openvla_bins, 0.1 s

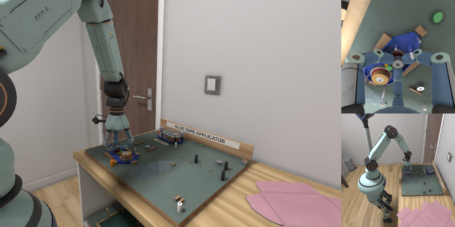R -218 146 746, -5 97 22, 58 -15 80, 17, tips 0 -17 131, 14 8 132, -15 8 132. Base. Camera 357, 4 -97 -23

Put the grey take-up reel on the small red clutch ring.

128 130 128 128 128 128 5 128 128 128 128 128 128 128 128 128 128 128 128
